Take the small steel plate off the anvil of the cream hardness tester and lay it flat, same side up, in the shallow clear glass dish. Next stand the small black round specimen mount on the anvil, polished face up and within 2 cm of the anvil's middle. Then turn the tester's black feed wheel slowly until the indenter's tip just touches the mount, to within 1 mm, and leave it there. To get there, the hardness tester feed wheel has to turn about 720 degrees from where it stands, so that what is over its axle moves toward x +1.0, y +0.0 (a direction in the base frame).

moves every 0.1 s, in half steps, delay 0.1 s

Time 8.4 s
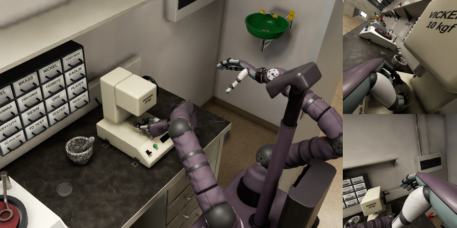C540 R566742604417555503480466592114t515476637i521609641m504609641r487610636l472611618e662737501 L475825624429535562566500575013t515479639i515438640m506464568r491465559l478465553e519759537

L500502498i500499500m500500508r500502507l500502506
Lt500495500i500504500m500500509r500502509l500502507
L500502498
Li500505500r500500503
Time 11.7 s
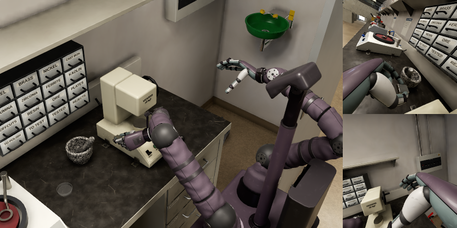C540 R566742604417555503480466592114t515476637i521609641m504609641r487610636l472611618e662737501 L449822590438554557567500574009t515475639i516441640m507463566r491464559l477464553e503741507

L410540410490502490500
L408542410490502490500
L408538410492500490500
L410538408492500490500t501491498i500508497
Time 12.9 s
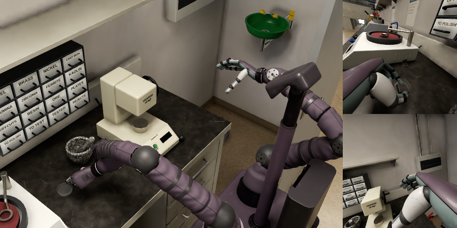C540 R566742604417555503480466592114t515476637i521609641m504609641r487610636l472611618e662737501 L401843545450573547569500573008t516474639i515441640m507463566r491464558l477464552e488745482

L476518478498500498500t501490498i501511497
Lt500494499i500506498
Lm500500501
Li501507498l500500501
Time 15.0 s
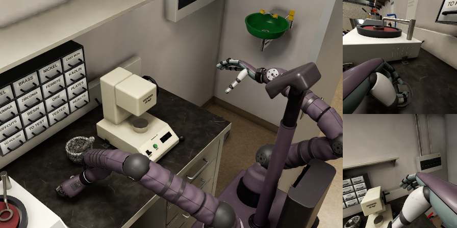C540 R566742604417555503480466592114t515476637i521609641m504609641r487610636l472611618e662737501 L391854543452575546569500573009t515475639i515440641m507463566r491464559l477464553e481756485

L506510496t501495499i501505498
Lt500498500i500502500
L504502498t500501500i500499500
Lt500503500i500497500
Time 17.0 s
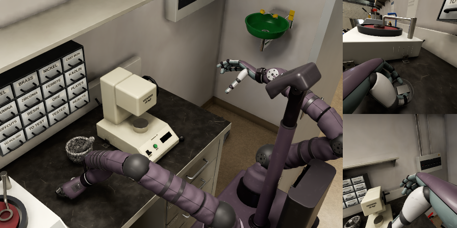C540 R566742604417555503480466592098t515475637i518609641m504567629r488575632l471591625e662737501 L391856543452575546569500573014t515479639i515437640m507463566r491464559l477464553e481757485

Rm502482467r502472448l505456441
Rm501496487r502494472l504490458
Rm500498492r501501490l502502482 Lt499505501i499495501
Rr500501497l501501494
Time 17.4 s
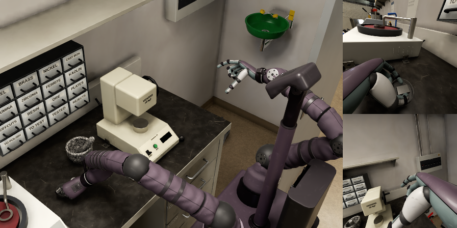C540 R566742604417555503480466592082t515475637i515609641m507536585r491532572l477531568e662737501 L391856543452575546569500573015t515479639i515436641m507463566r491464559l477464553e481757485

R492504502498500500500t500510502i500488500l500500496 L502496500t499506501i499494501
R474514504496498498500t500511502l500500498 L502490500
R450530508490498496500t500515502i500489500 L502478500t500506500
R426546512486498494500i500488500 L502462500
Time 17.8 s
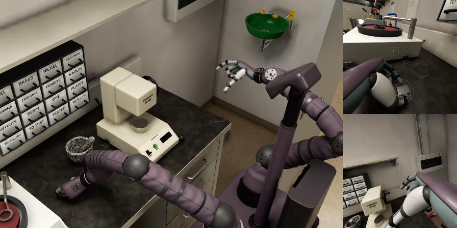C540 R564743604417556501480467592067t515484639i515598641m506535580r491533571l478531563e661736502 L392855542452575546569500573016t515480640i515435641m507463566r491464559l477464553e481756485

R408556516484496494500i500488500 L502446498t500516499i500484500m500502505r500502505l501502504
R398564520482496494500i500488500 L506434496t500509500i500492499m500501507r500502506l501503507
R394568522482496494500t500505498i500488500 L512422492t500503500i501498499m500501507r500501507l501503507
R394572524482496494500t500508499i500495500 L522406486m500500507r500502506l500502505
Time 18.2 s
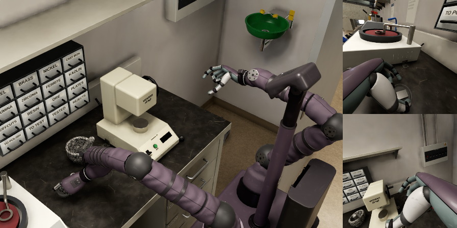C540 R548753607419559494476477594051t515493640i515583641m506535580r491533571l478531563e655727511 L392847542452575546569500573035t515493640i514423641m507464572r491466564l478467558e483752482

R398574524482496494500t500510500i500495500 L526400482m500501506r500502505
R402578528484498494500t500508500i500499500 L528402480i500501500
R406584532484498494500i501491498m500500498r500500498l500500499 L522418484m500500502l500500501
R412590536486498496500t500501500i500499500m500500499r500500499l500501500 L516438488
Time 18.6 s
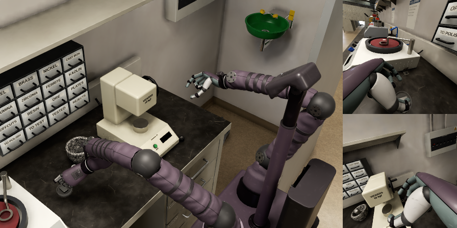C540 R530766612422561486474488596036t515505640i515576641m506535580r491533571l478531563e643717528 L396830539451575546569500573031t515491640i515425640m507465579r491468570l478469562e489742476

R422594540488498496500t500501500m500500501 L510458492
R434600544490498496500t500502500m500500501l500500501
R450606548490498498500t500507499i500492498m500500499l500500499
R466614552t500502500i500500499m501500500l500499500
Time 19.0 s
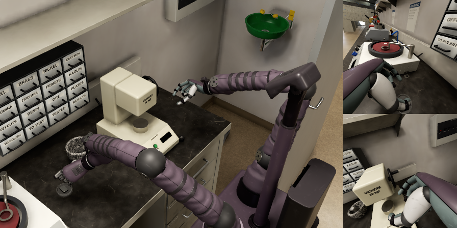C540 R517783619424562480472497596032t515508640i515575641m506535580r491533570l478532563e631713549 L397824538452575546569500573031t515491640i515426640m507465580r491468570l478469562e493737473

R484618552496500500500i500502501m500500501 L502498500
R502620550498500498500i500505501m500500501e490542638
R518620546
R534618542
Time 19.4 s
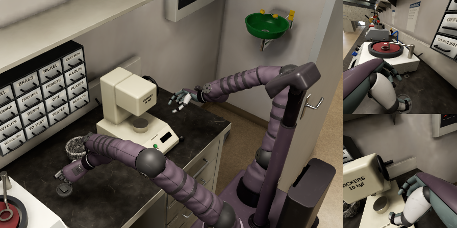C540 R513801626425562477471500596031t515509640i515575641m507535580r491533570l478531563e627718574 L397824538452575546569500573031t515491640i515426640m507465580r491468570l478469562e493737473

R546616534
R556614526
R564612520
R570612514
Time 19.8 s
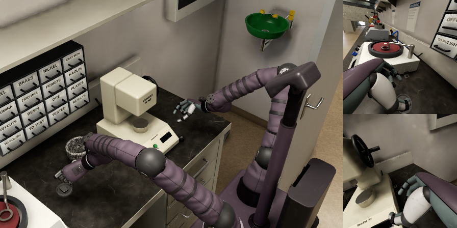C540 R520822633425562477471500596031t515509640i515576640m507535580r491533570l478531563e631728593 L397824538452575546569500573031t515491640i515426640m507465580r491468570l478469562e493737473

R570608506
R564602502
R550586498
R530568494
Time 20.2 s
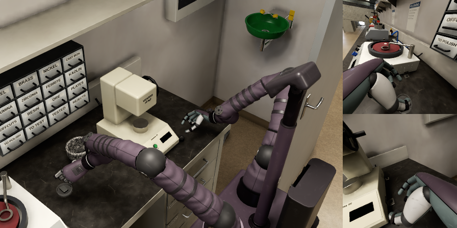C540 R532843635425562477471500596031t515509640i515576640m507535580r491533570l478531563e640741604 L397824538452575546569500573031t515491640i515426640m507465580r491468570l478469562e493737473

R514546492
hold
R502508496
R502500498500500500500
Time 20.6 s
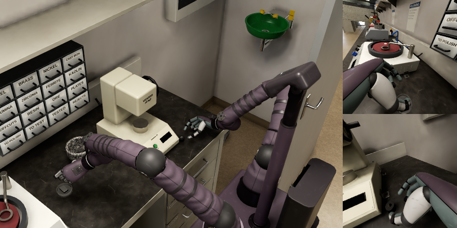C540 R535850634425562477471500596031t515509640i515576640m507535580r491533570l478531563e643749610 L397824538452575546569500573031t515491640i515426640m507465580r491468570l478469562e493737473

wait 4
R500496498
R502494498 L500498496
hold
hold
hold
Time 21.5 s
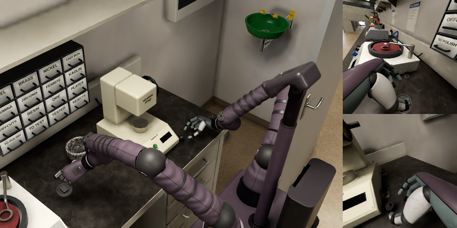C540 R535850634425562477471500596031t515509640i515576640m507535580r491533570l478531563e643748610 L397824538452575546569500573031t515491640i515426640m507465580r491468570l478469562e493737473

hold
R492506496
R484514494
R476520490
R476524488e482530526
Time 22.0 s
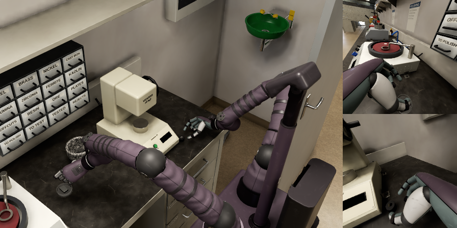C540 R534851634425562477471500596031t515509640i515576640m507535580r491533570l478531563e642749611 L397824538452575546569500573031t515491640i515426640m507465580r491468570l478469562e493737473

R476522488
R480520492t500506499i500495500
R484516492
R488512494t500504500i500495500
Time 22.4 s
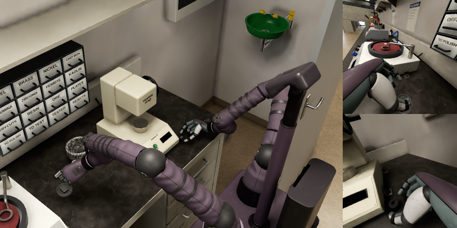C540 R530855632425562477471500596031t515509640i515575640m507535580r491533570l478531563e640754615 L397824538452575546569500573031t515491640i515426640m507465580r491468570l478469562e493737473

R494508496i500496500
Ri500496500
Rt500503500i500496500
Rt500504500i500496500
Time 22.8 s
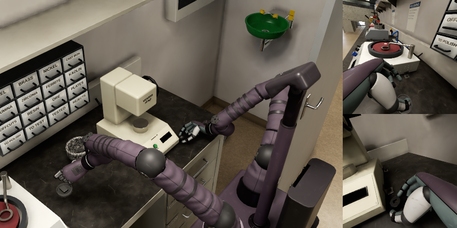C540 R528857632425562477471500596022t515514640i515568640m507535580r491533570l478531563e638756617 L397824538452575546569500573031t515491640i515426640m507465580r491468570l478469562e493737473

Rt500504500i500496500
Rt500504500i500496500
Rt500504500i500496500
Rt499501500i500498500
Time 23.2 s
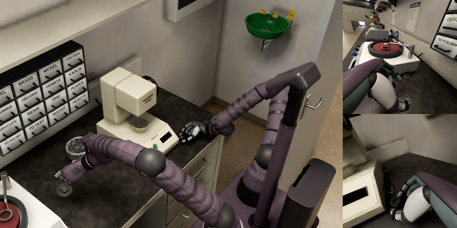C540 R528857632425562477471500596016t516518640i515563641m507535580r491533570l478531563e638756617 L397824538452575546569500573031t515491640i515426640m507465580r491468570l478469562e493737472

R500498498t500506499i501494498m500500498r500500499l500501498
Rt500511498i501489496m500500496r500500496l500500497
Rt501513497i501487495m500500496l500500497
Rt501514497i501487496m500500496r500501496l500501497
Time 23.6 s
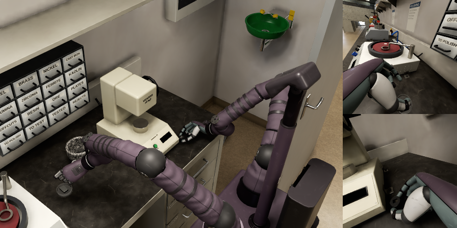C540 R528857632425562477471500596014t515520640i515562640m507535578r491533568l478532561e638756617 L397824538452575546569500573031t515491640i515426640m507465580r491468570l478469562e493737473

R502488498500504500500m500500496r500501497l500501497
R504472498500508500500m500500496r500501497l500501497
R504448500500516500500i502486496m500500496r500501497l500501497
R508426502500522500500
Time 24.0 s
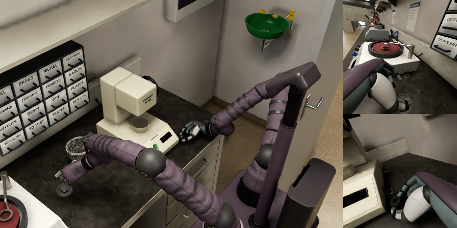C540 R528856632424562479473500596013t515521639i515562640m507535572r491534563l478533557e638754616 L397824538452575546569500573031t515491640i515426640m507465580r491468570l478469562e493737473

R504404502500528500500m500500496r500501497l500501497
R498388500500534500500
R480386490500536500500i501486495m500501497r500501497l500501498
R456396476500536500500e452428430
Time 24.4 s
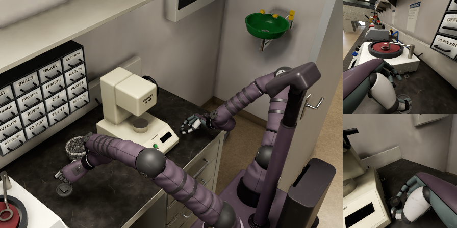C540 R529844633422562488485500599013t515521639i515562641m507535568r491535560l478534554e633739605 L397824538452575546569500573031t515491640i515426640m507465580r491468570l478469562e493737473

R432412462500534500500m500502499r500501499l499501499e448464466
R410430450500532500500
R394446448500532500500
R384462448500532500500
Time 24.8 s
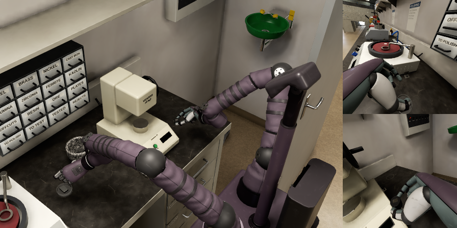C540 R521827630421561505507500600014t515521639i515562641m507537566r491536558l477535552e624730597 L397824538452575546569500573031t515491640i515426640m507465580r491468570l478469562e493737473

R380476458500532500500
R378486468500534500500
R384494480500532500500e360576538
R396500488500530500500e370572522
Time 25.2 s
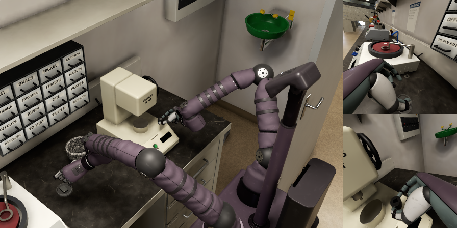C540 R501820624424561520526500597014t515521639i515562641m507538566r491536558l477535552e605739607 L397824538452575546569500573031t515491640i515426640m507465580r491468570l478469562e493737473

R412506496500524500500
R428508502500520500500
R444510506500514500500
R458510508500510500500
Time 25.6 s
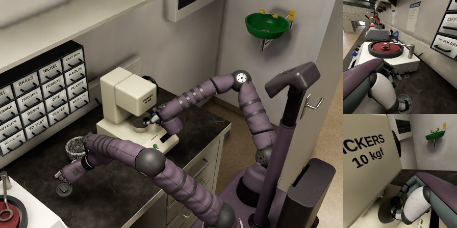C540 R481821623429562534543500590014t515521639i515562641m507538566r491536558l477535552e585750609 L397824538452575546569500573031t515491640i515426640m507465580r491468570l478469562e493737472

R472510508500506502500
R486506506
R496504504
R502504500
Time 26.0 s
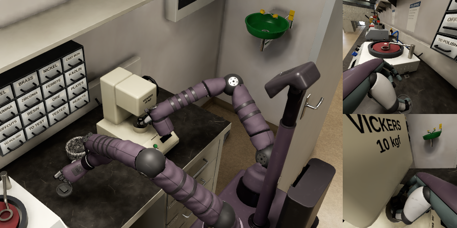C540 R475823625431562537547500588014t515521639i515562641m507538566r491536558l477535552e578754609 L397824538452575546569500573031t515491640i515426640m507465580r491468570l478469562e493737472

Rt501506499i501493498
Rt500499500i500499500
Rt500498500i500502500
Rt500497500i500504500
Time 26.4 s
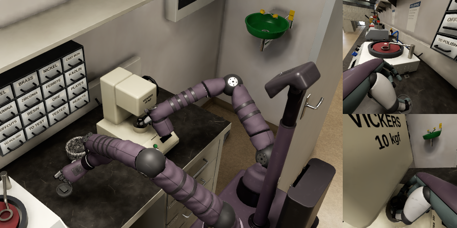C540 R475823625430562537547500588015t515519639i515562641m507538566r491536558l477535552e578754609 L397824538452575546569500573031t515491640i515426640m507465580r491468570l478469562e493737472

Rt500493500i500509500m500499503r500499503l500499503
Rt500494500m500498508r500497507l501497506
Rt500497500i500504500m500497509r500496508l501497507
Rm500500507r500499507l501499506
